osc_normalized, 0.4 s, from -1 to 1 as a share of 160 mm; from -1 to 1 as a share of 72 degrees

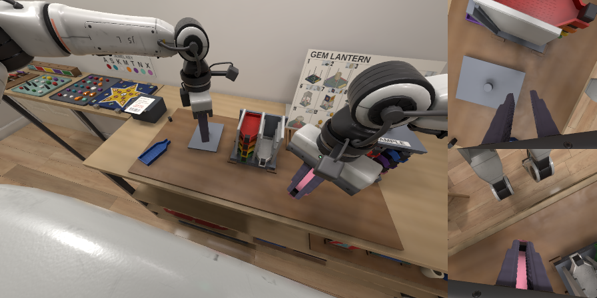R 346 -103 906, -2 2 -100, 56 83 0, 13. L 453 190 910, 0 0 -100, -86 -51 0, 30. Base. Camera 142 23 1262, 60 19 -78, 31 -95 0

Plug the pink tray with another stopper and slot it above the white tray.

[-0.139, 0.376, 0.049, 0.000, 0.003, 0.482, 1.00, 0.000, 0.000, 0.000, 0.000, 0.000, 0.000, 0.54, 0.000, 0.000, 0.000]
